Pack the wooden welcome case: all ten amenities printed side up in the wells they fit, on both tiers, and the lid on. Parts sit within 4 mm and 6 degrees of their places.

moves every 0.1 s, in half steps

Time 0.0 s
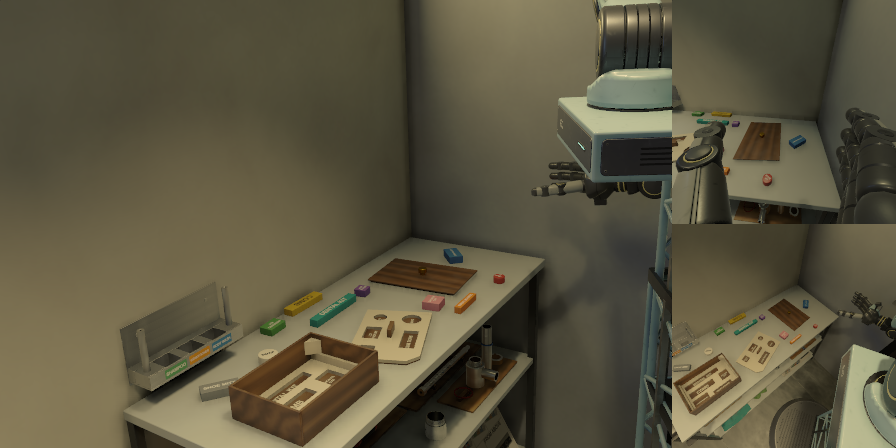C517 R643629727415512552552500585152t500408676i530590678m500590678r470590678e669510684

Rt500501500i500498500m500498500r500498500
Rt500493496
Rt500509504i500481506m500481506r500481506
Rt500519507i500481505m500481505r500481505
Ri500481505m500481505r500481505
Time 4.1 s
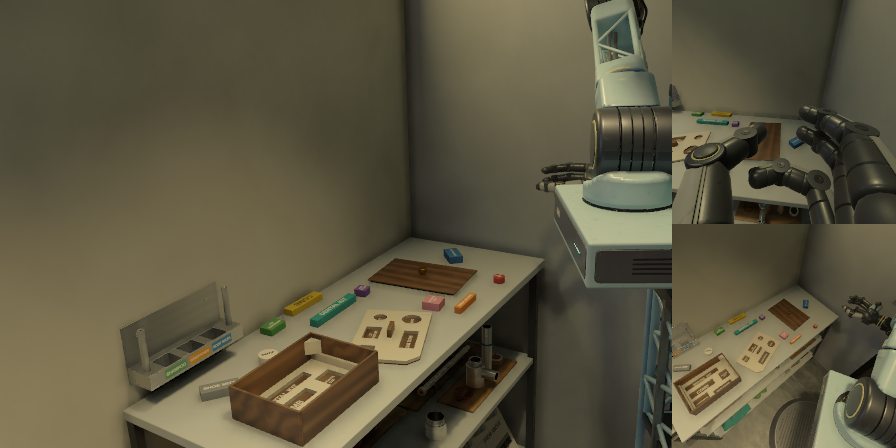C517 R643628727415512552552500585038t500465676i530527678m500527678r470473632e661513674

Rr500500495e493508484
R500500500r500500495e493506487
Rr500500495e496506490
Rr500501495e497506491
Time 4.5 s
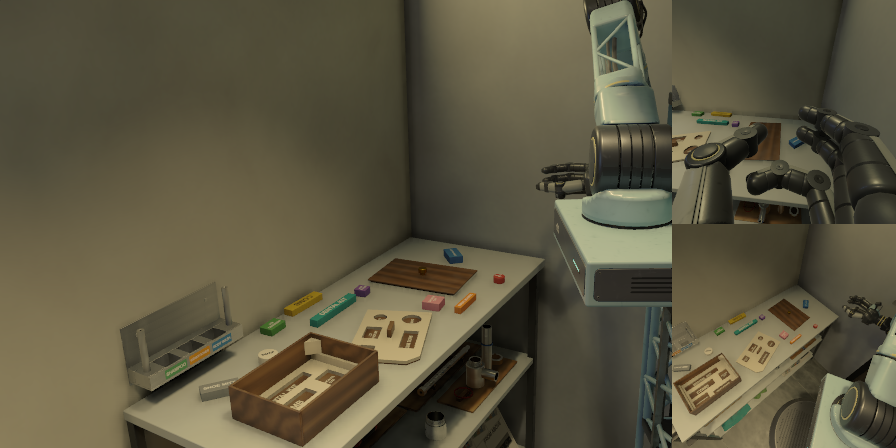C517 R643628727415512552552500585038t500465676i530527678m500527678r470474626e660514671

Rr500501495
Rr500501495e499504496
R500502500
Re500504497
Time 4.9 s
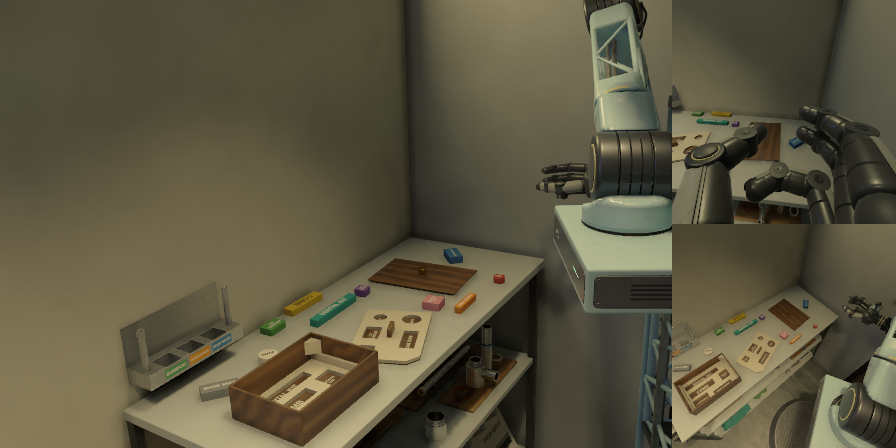C517 R643629727415512552552500585038t500465676i530527678m500527678r470475619e659515669

hold
hold
hold
hold
Ri500505500m500505500
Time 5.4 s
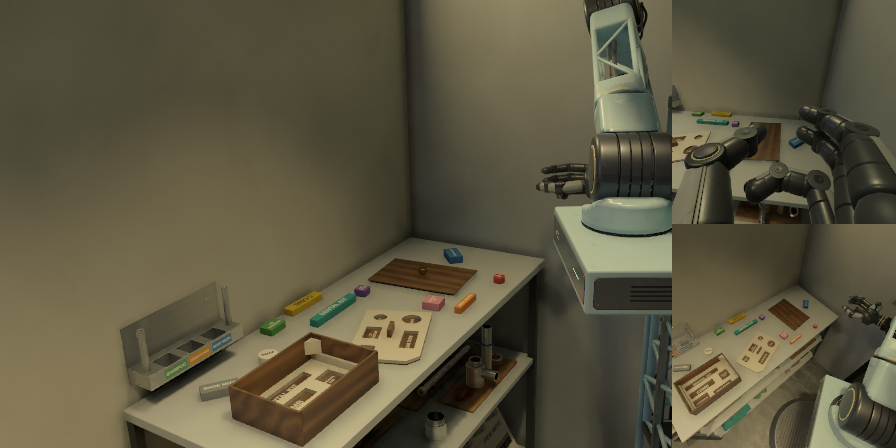C517 R643629727415512552552500585038t500465676i530527678m500527678r470475619e660515669

hold
hold
hold
hold
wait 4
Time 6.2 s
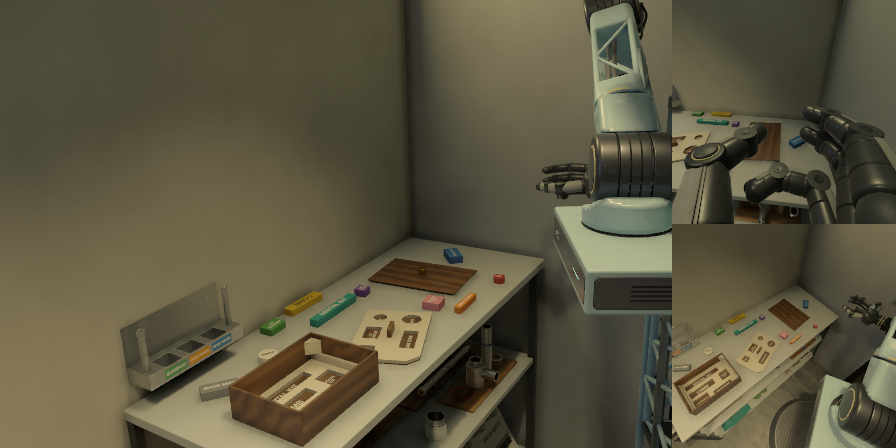C517 R643629727415512552552500585043t500465676i530532679m500532679r470475619e660515669

R492516500497502494500
R482534501493506487500
R465554503488512481500
R455568505485516476500
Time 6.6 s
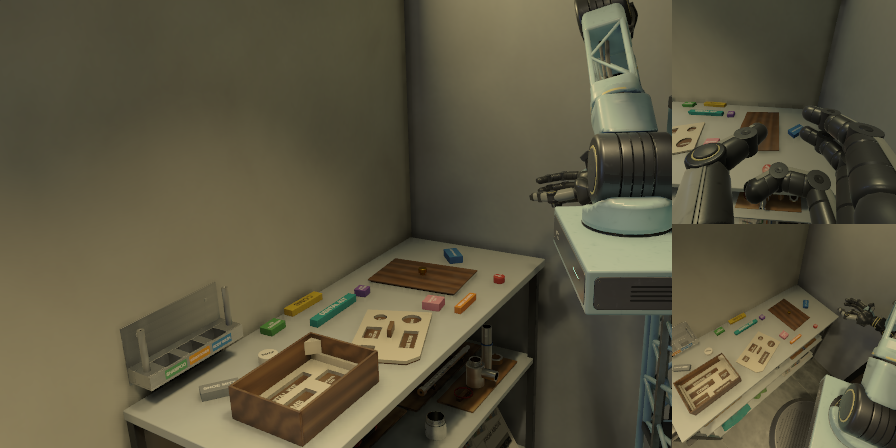C517 R638638727420524556557500582043t500465676i530532679m500532679r470475619e655514670

R452580505482518473500
R452582505481518471500
R450584506481518471500
R449584507478520471500
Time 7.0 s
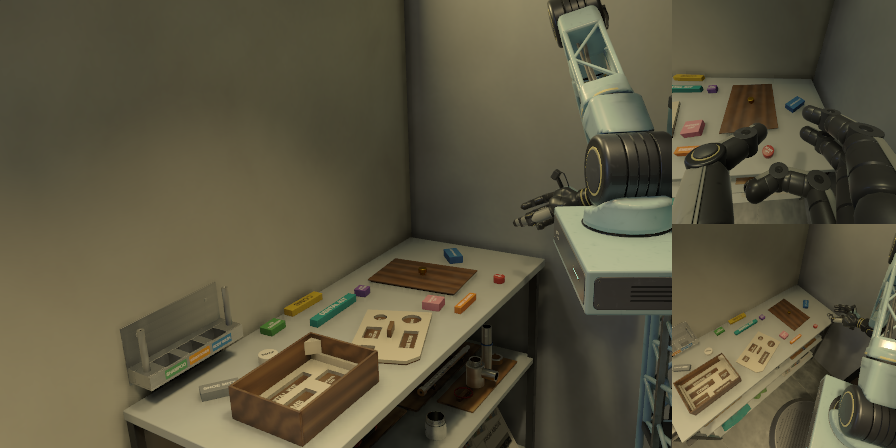C517 R628656729435546560567498574043t500465676i530532679m500532679r470475619e640515673

R448584506477520473500
R449582507477518473500
R449582507475518474500
R450580509477518475500
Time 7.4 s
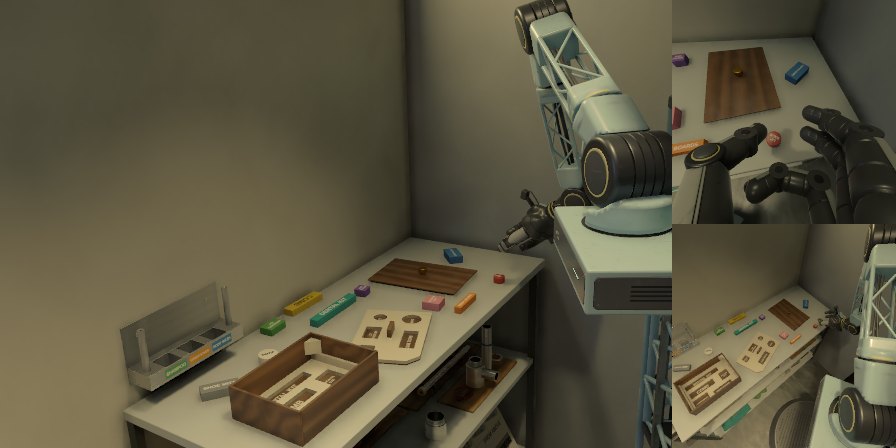C517 R617675731453567558576498565043t500465676i530532679m500532679r470475619e622518674

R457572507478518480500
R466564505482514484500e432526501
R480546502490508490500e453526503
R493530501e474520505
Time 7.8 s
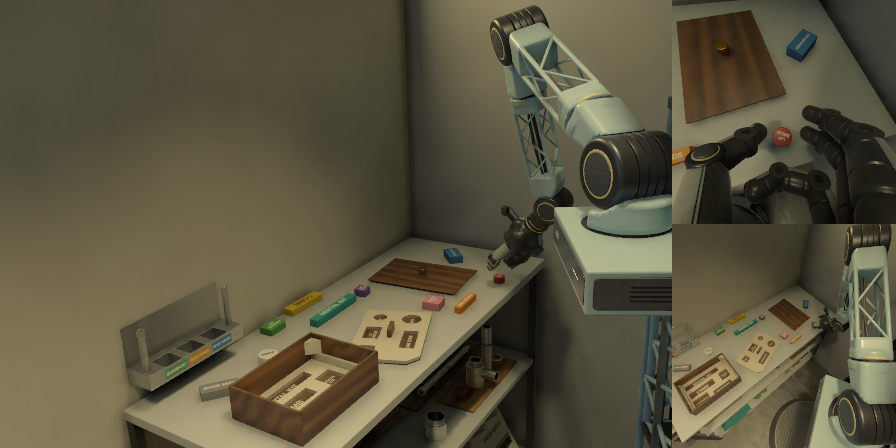C517 R611687731464576554581497559043t500465676i530532679m500532679r470475619e608523675

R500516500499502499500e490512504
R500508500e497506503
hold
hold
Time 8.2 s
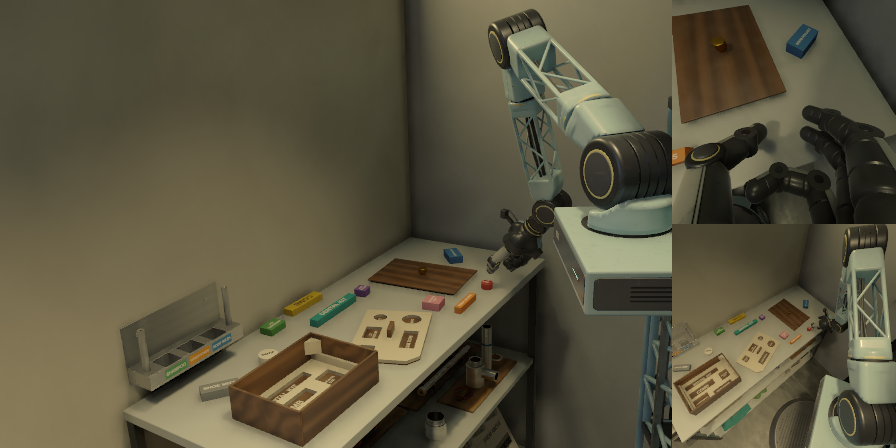C517 R611689732465577554581497558043t500465676i530532679m500532679r470475619e607525676

hold
hold
R500500500
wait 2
R497484497
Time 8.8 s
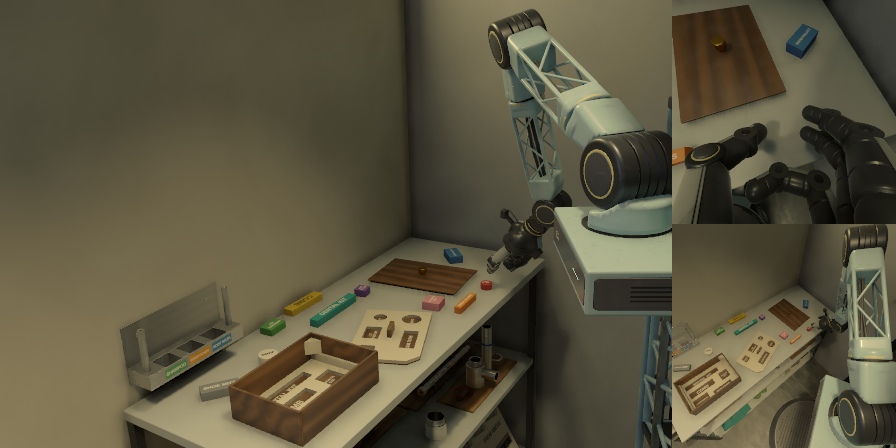C517 R611689732465577554581497558043t500465676i530532679m500532679r470475619e607525676

R492470491
R470474474499500499500
R449490458
R446510458
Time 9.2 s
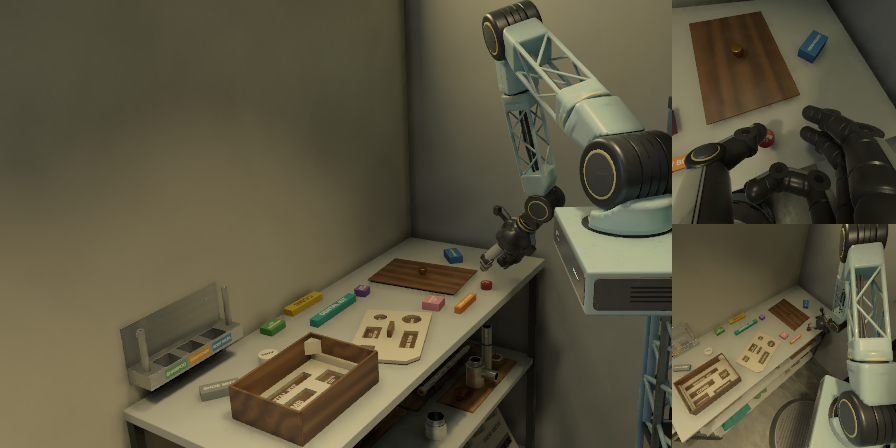C517 R604685725465577553581497558043t500465676i530532679m500532679r470475619e603520672

R461524468
R481528483
R493522493
R500514497
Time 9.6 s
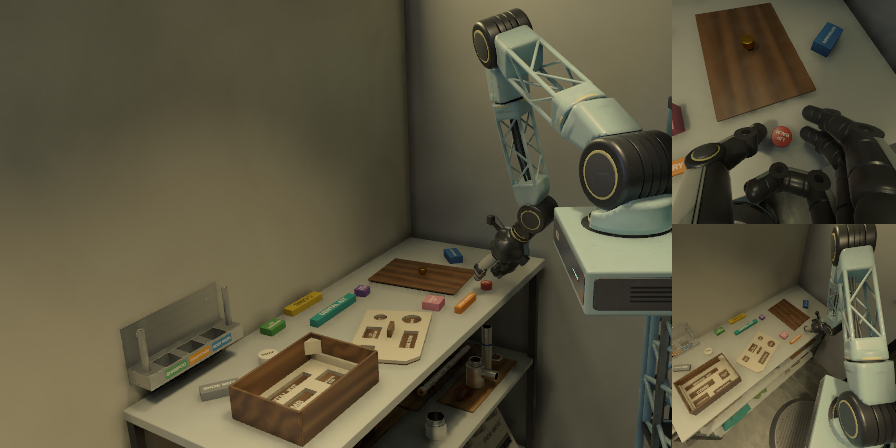C517 R600690722465577553581497558043t500465676i530532679m500532679r470475619e598524673

R500506500
hold
R500502500
hold
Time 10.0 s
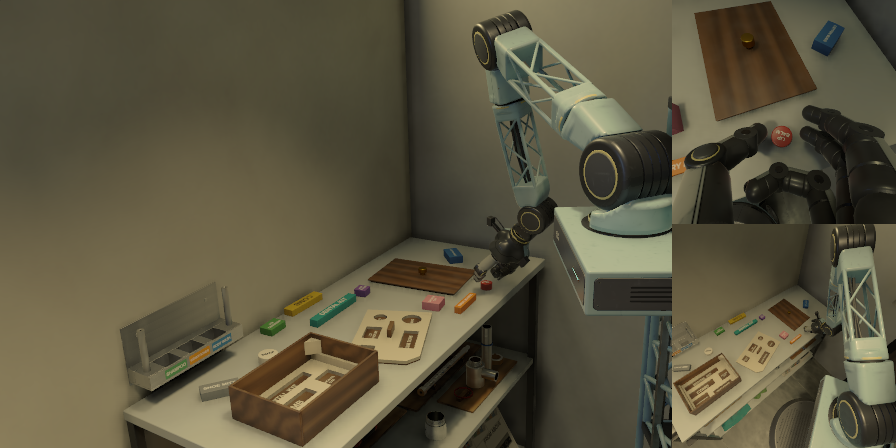C517 R600691722465577553581497558043t500465676i530532679m500532679r470475619e598525673

hold
hold
R500514500e487514504
R499528499e484528510
R499532499e491530511
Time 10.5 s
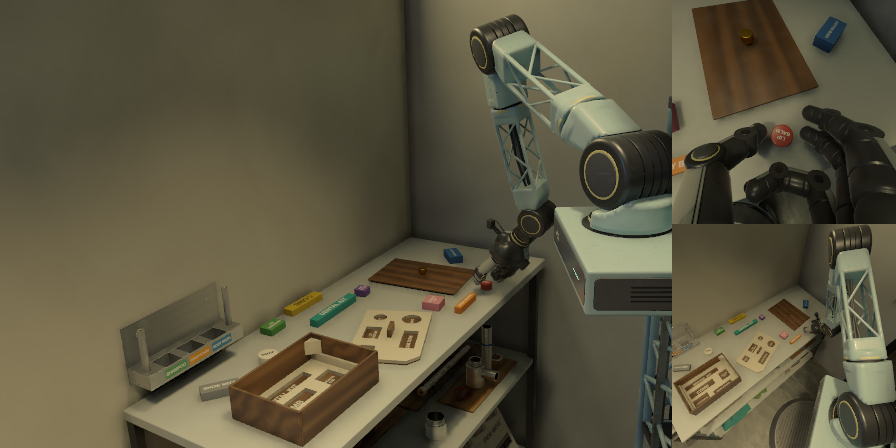C517 R600694722465577553581497558043t500465676i530532679m500532679r470475619e596529674

R501524499e496526510
R501514499e497514506
Re499502501
hold
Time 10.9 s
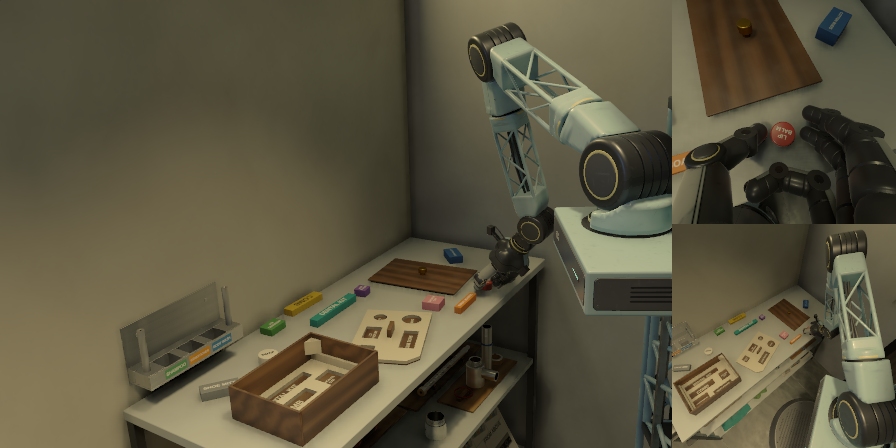C517 R600697722465577553581497558043t500465676i530532679m500532679r470475619e595532676

hold
Rt500506500m500496501
hold
Rm500496500
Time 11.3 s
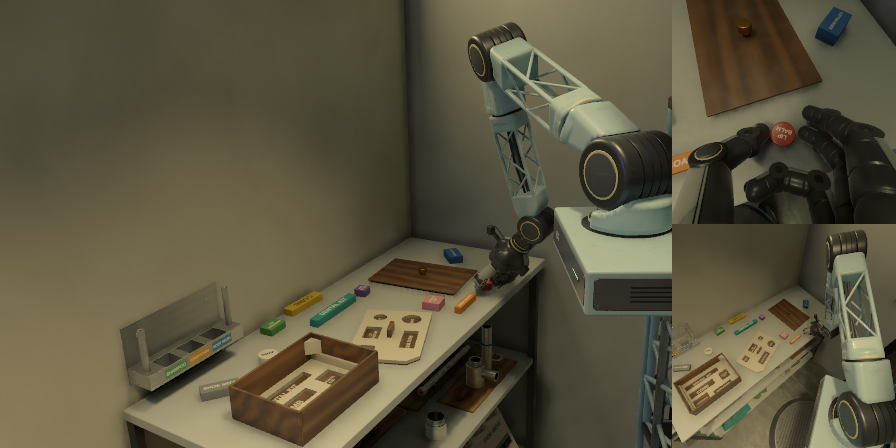C517 R600697722465577553581497558036t500470676i530532679m500529679r470475619e595532676

Rm500495499
Rm500495499
Rm500495500
Rm500495500
Rt500501500m500495499
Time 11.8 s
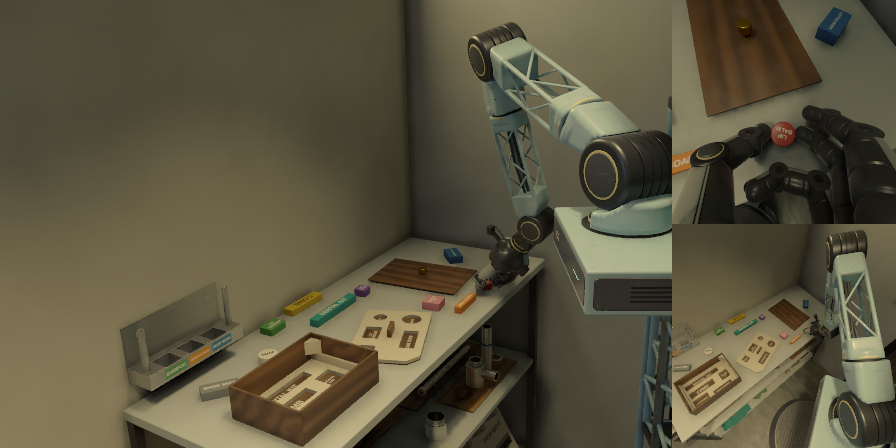C517 R600697722465577553581497558030t500470676i530532679m500525679r470475619e595532676

Rt500502499m500494498
Rt500503499m500493498
Rt500504499
Rt500505499
R500496500t500506498
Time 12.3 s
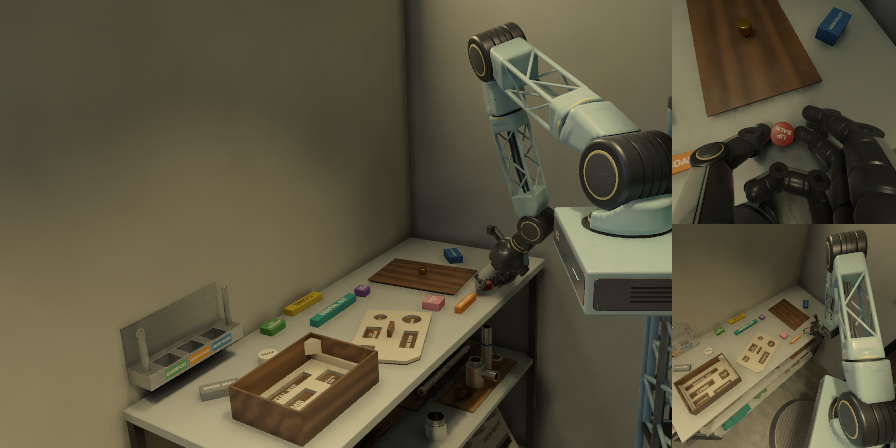C517 R600697722465577553581497558029t500470676i530532679m500523679r470475619e595532676

R499478499
R493460496
R468448481
R437450466499498499500
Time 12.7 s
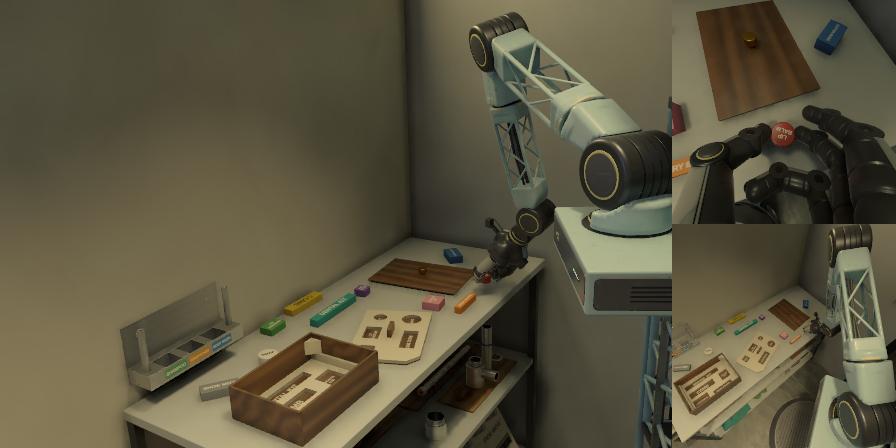C517 R597690720465577553581497558028t500472675i530532679m500524679r470475619e595525672

R413464455500494497500
R405480450501494499500e430476456
R402492447500494500500e426488457
R401498448e426494457
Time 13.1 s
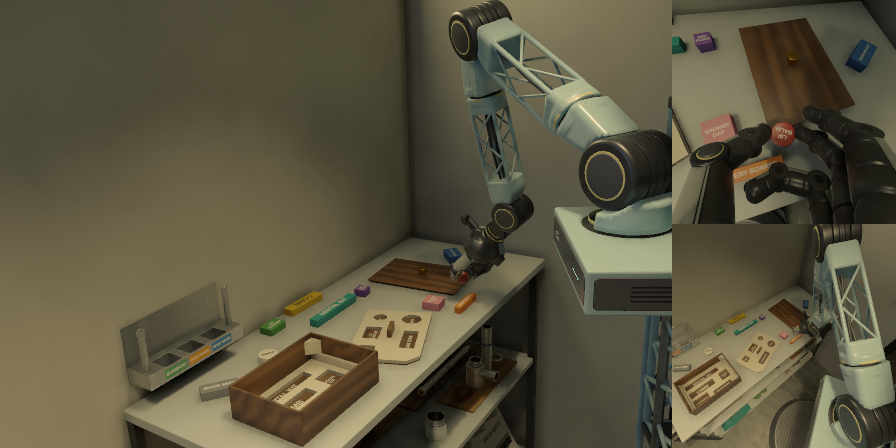C517 R577685710464577552579496561028t500472675i530532679m500524679r470475619e581518662

R401498448500496500500e430496456
R402500447500494500500e430496453
R402500447500494500500e433498450
R402500450500494500500e436498448
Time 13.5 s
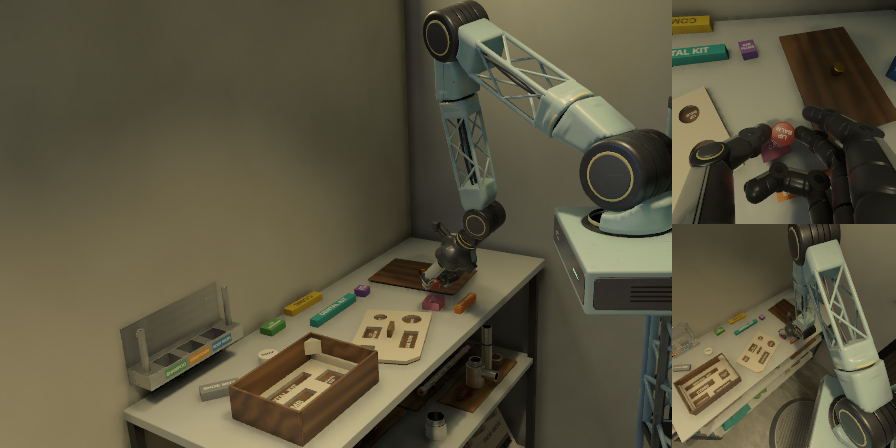C517 R556685698462577551577496564028t500472675i530532679m500524679r470475619e566517652

R402498450500494500500e438496443
R402500447500494500500
R404500448500494500500
R406502451
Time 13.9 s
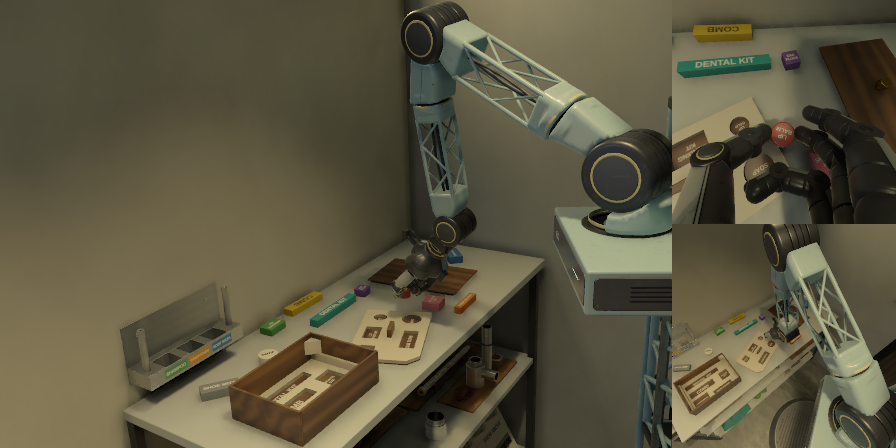C517 R534685687460577549574496567028t500472675i530532679m500524679r470475619e553517640

R418510457500496500500
R436520465
R465524481500498500500
R486522494
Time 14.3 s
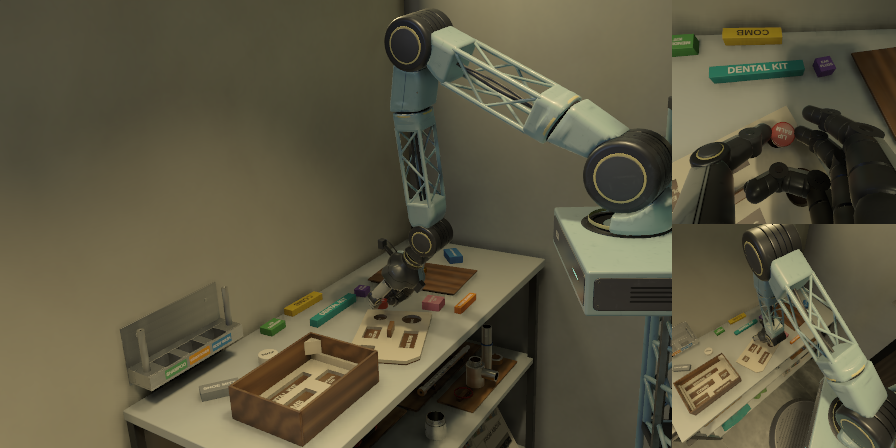C517 R520688680459578548573496569028t500472675i530532679m500524679r470475619e544520632

R499516499e489518500
R500510500
hold
hold
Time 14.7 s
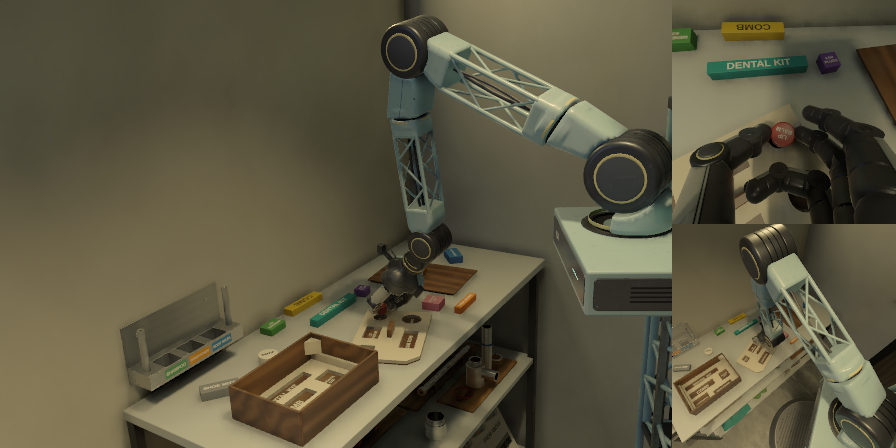C517 R520691680459578548572496569028t500472675i530532679m500524679r470475619e542522632

hold
hold
hold
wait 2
R497504497501500501500
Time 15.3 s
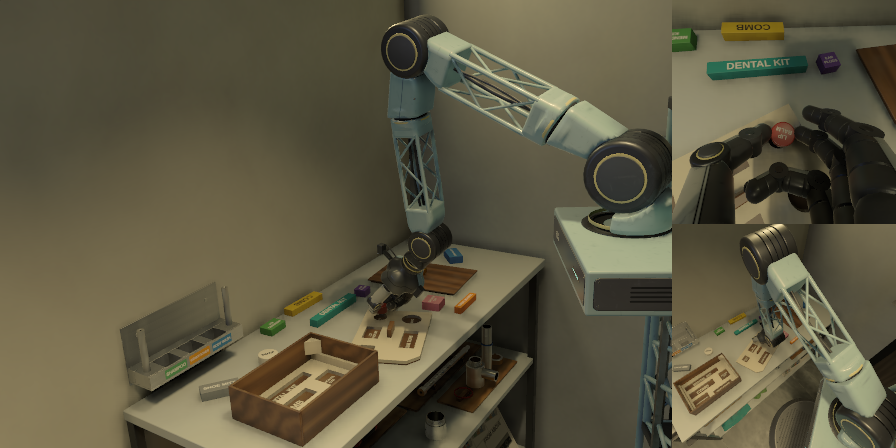C517 R520691680459577548572496569028t500472675i530532679m500524679r470475619e543522633

R497510494500500503500
R497514494
R499514499
R500512500
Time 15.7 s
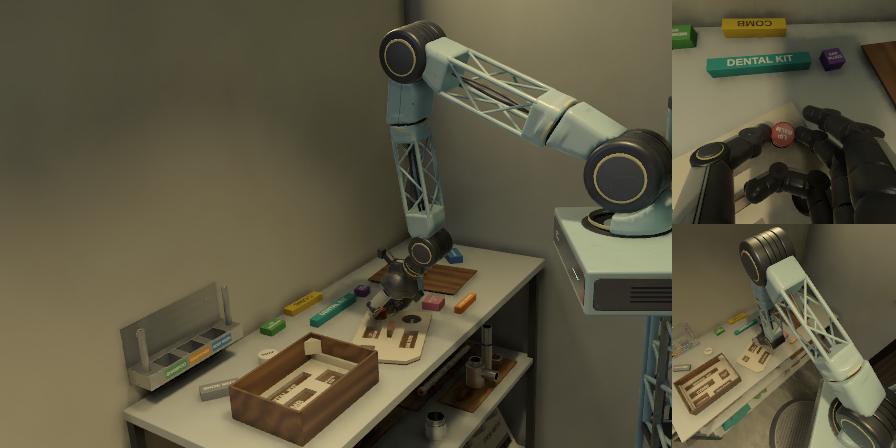C517 R519694679458577548572497569028t500472675i530532679m500524679r470475619e542525633

R500508500
R500504500
hold
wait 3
Rt500494500m500503500
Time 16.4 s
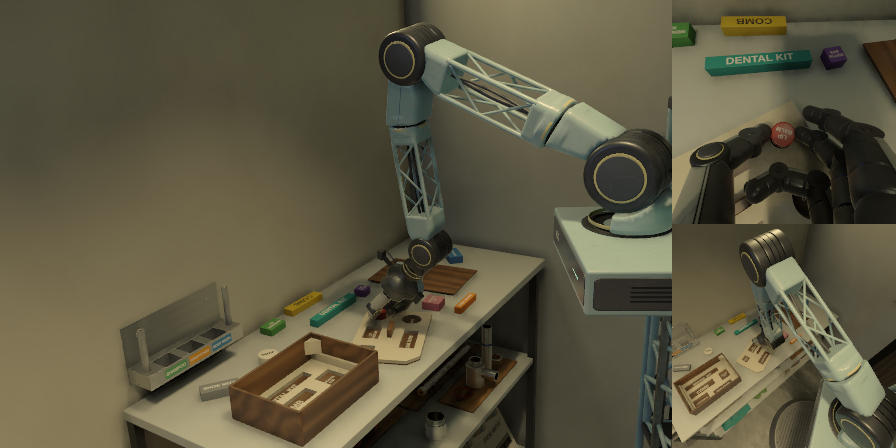C517 R519695679458577548572497569029t500471675i530532679m500524679r470475619e541526634

Rm500503499
Rt500495499
Rt500494500m500504500
Rt500496500m500504500
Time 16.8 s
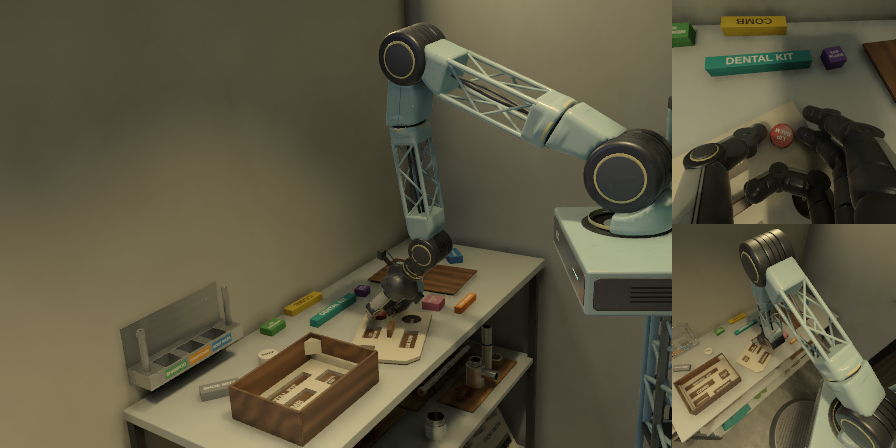C517 R519694679458577548572497569039t500465675i530532679m500528678r470475619e541526634

Rm500504500
Rt500499501
hold
hold
R501484499500502500500
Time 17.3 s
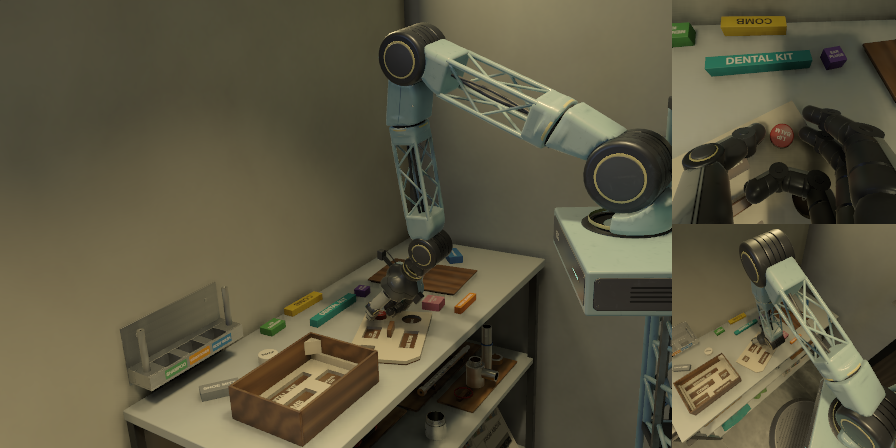C517 R519694679458577548572497569044t500463676i530532679m500531678r470475619e541526634

R501468499500506500500
R500466497500518500500
R499474496500530500500
R494482494500536500500
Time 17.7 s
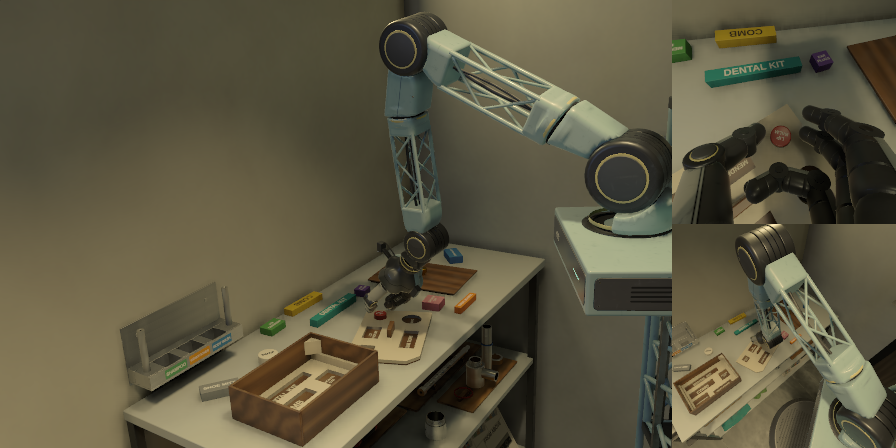C517 R520688678464577552580497559044t500463676i530532679m500531678r470475619e540520628

R493486496500538500500
R494490497500538500500e459496428
R493492498500538497500e457502423
R492494500500538497500e458506421
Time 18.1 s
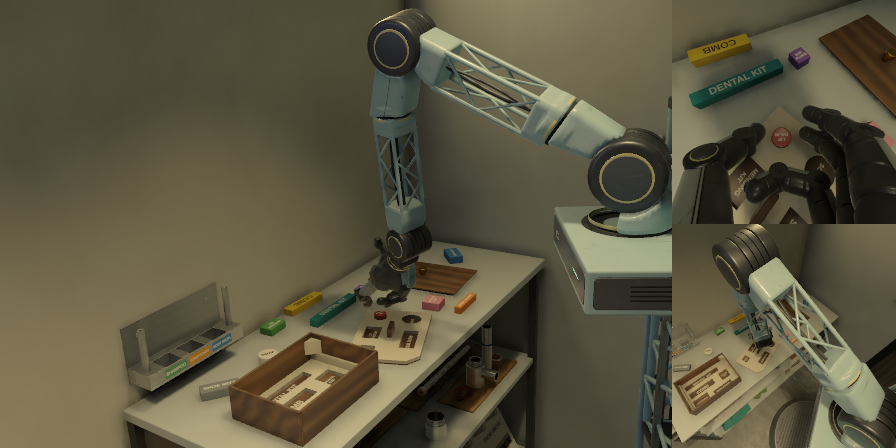C517 R519686678479577560594498535044t500463676i530532679m500531678r470475619e533519615

R490496501499538499500
R489496503500538500500
R487496501500536500500
R487498501500530500500
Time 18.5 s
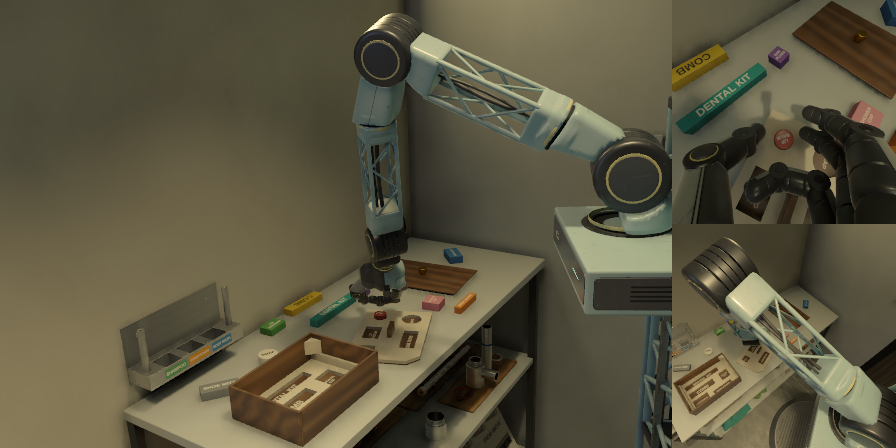C517 R517685678495578562600499509044t500463676i530532679m500531678r470475619e525521599

R490498501499522499500
R491498503499518499500e468532426
R494498503500516500500e467540419
R493498504500514500500e468544417
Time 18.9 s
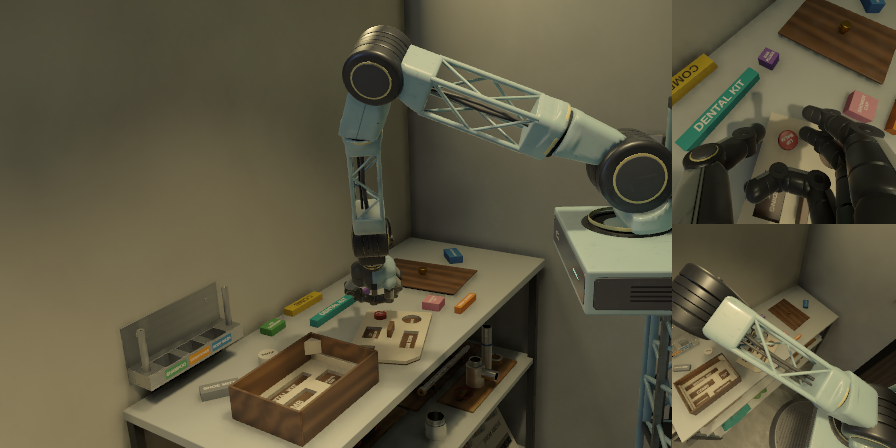C517 R515685679504579561600499494044t500463676i530532679m500531678r470475619e519528583

R489498503501512501500e483528453
R491500503501512501500e496508493
R497500506500512500500e506492524
R494500503499510501500
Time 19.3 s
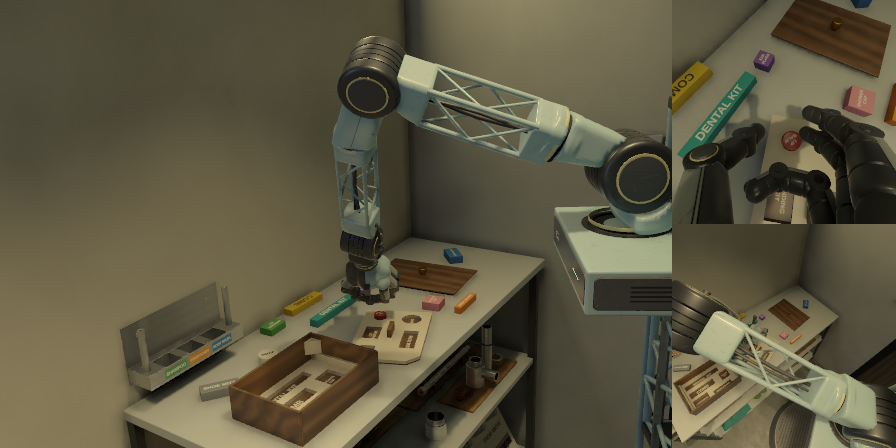C517 R513684680509579561599500486044t500463676i530532679m500531678r470475619e517531579

R493500501499510501500
R494500503499512501500e516480548
R493500507499514501500
R483500508497520503500
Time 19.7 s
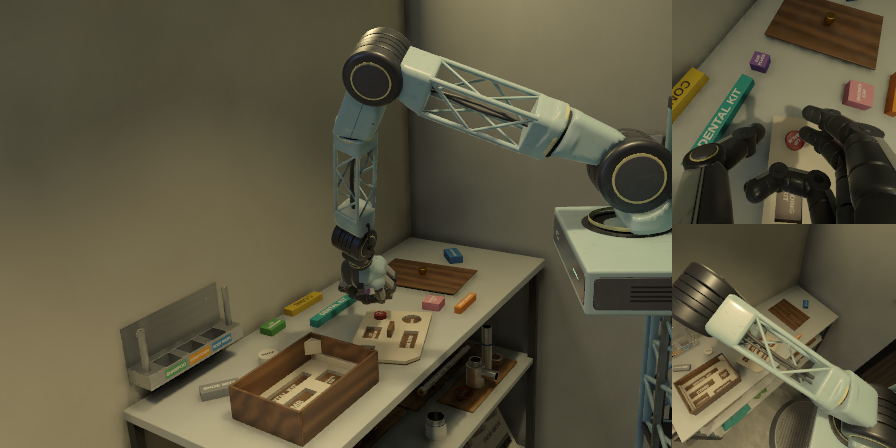C517 R512685680513579559597501477044t500463676i530532679m500531678r470475619e520527589

R471498513497528506500
R461498523496534507500
R450500528494536508500
R437504538494532511500
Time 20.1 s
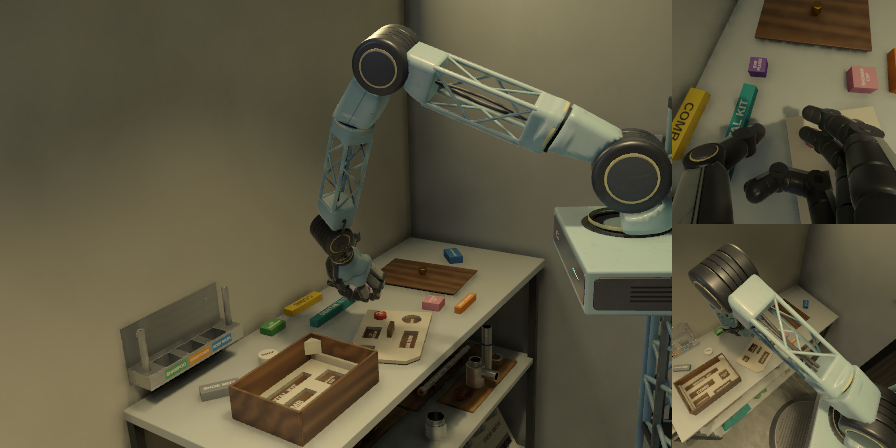C517 R503684684523582553589504455044t500463676i530532679m500531678r470475619e526526607

R425508546494528514500
R427514545495518515500e507538551
R440518538497508514500e502536534
R464520523498502510500e498528521
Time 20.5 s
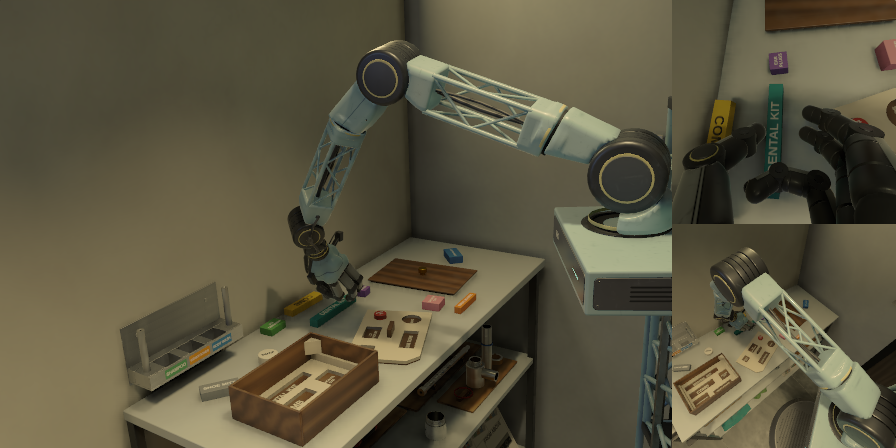C517 R489687693522586546580510441044t500463676i530532679m500531678r470475619e528535620

R484522510
R497516503
R500510500
hold
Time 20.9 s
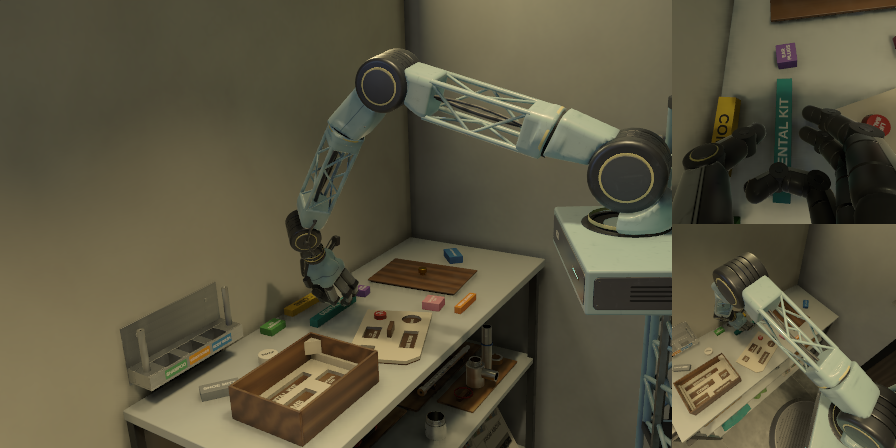C517 R487691695521586546580512441044t500463676i530532679m500531678r470475619e527538621

hold
hold
hold
hold
R497514497500500503500
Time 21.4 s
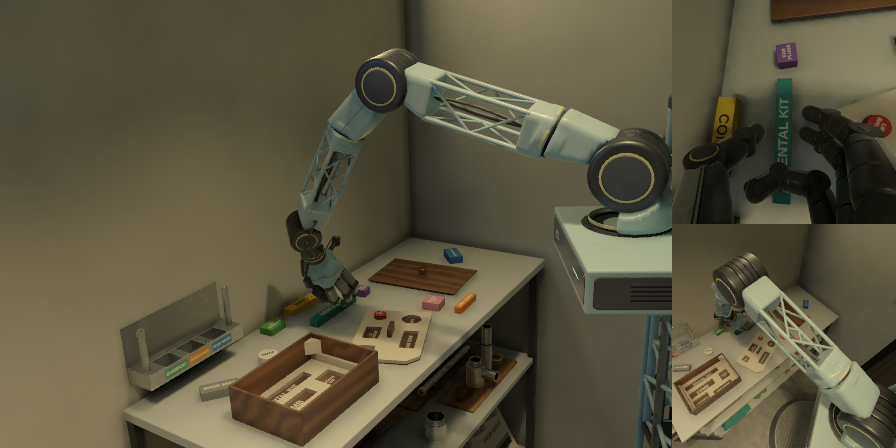C517 R486691695520587546580512442044t500463676i530532679m500531678r470475619e527538621

R494526494
R496530496
R499524499
R501514499
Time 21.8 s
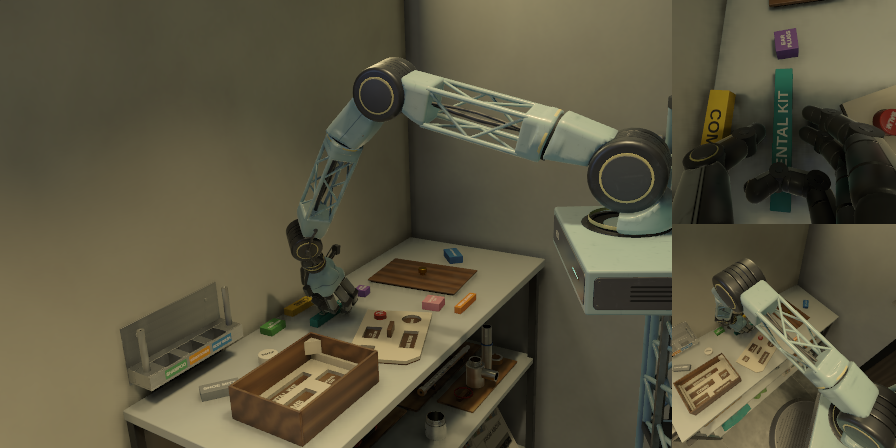C517 R486697694520587546580513442044t500463676i530532679m500531678r470475619e526542621

hold
hold
Rt500506500i500495500m500497501
hold
Rt500506500
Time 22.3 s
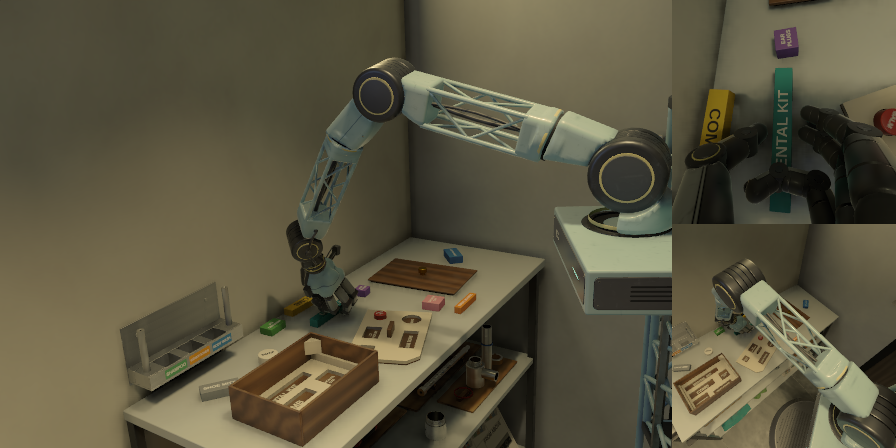C517 R486697694519587546580513442039t500467676i530529679m500529679r470475619e526543621

Rt500506500
Rt500506500
Rt500506500
Rt500504500
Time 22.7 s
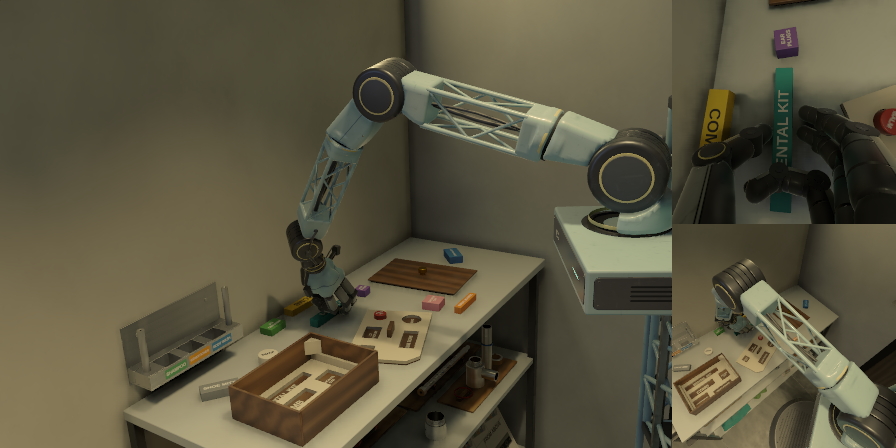C517 R486697694519587546580513442031t500473676i530527678m500528679r470475619e526543621

hold
hold
hold
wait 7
Rm500496501
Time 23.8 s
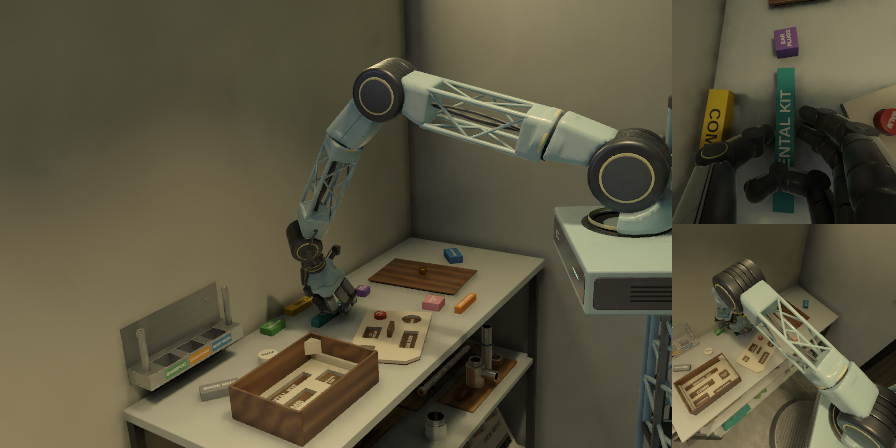C517 R486697694519587546580513442029t500475676i530527678m500528679r470475619e526543621

hold
hold
hold
hold
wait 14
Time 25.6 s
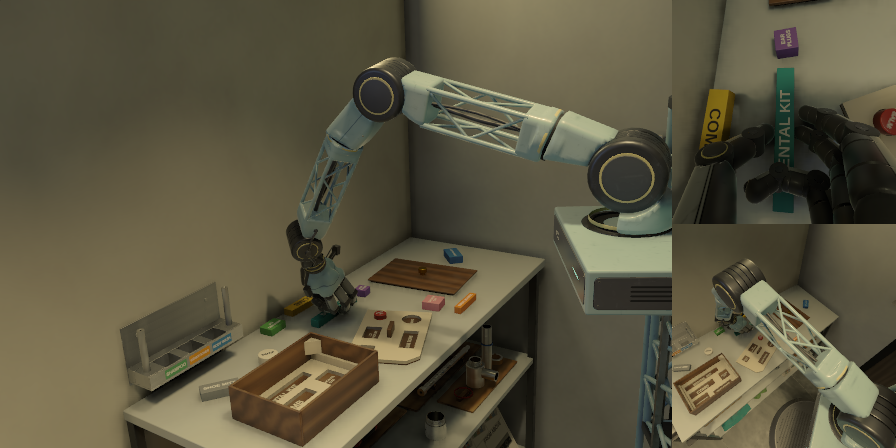C517 R486697694520587546580513442026t500475676i530527678m500524680r470475619e526543621

R500480500
R500456497
R498428486
R496414470500502500500e518428472
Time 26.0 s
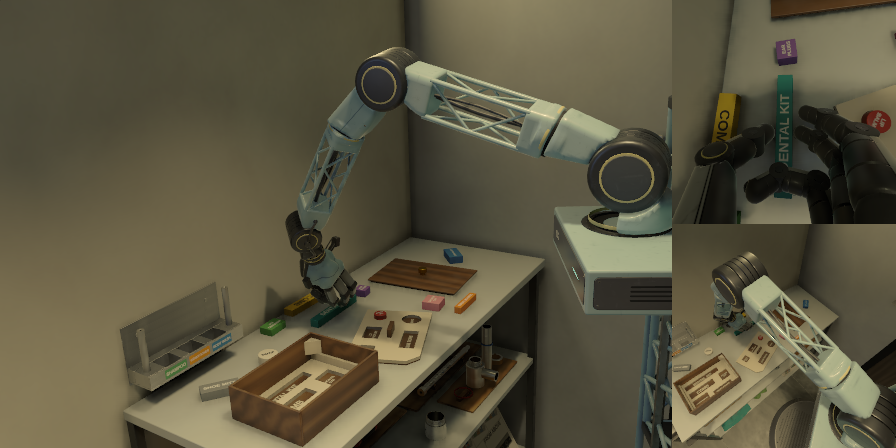C517 R486688693519587546580513442025t500475676i530527678m500524680r470475619e528535620

R490416443
R486432419
R482454403
R481472396
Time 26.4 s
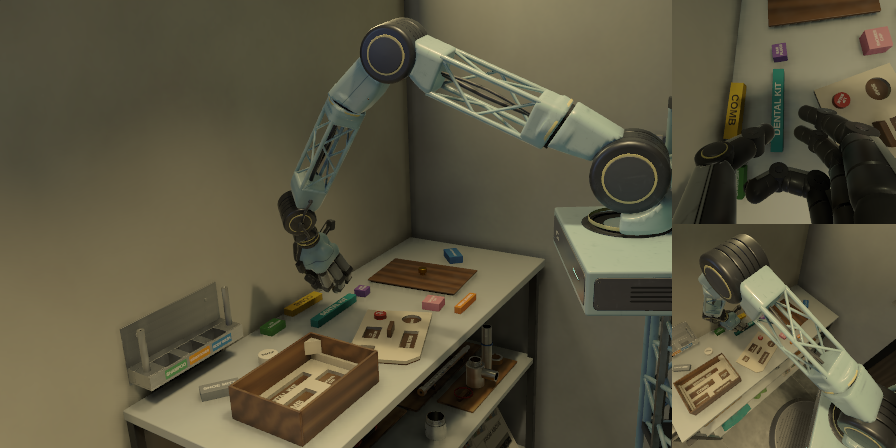C517 R483673677519587546580514441025t500475676i530527678m500524680r470475619e530521609

R480488392e487480435
R481496391e485488435
R480500389e485492437
R480500392e487492440
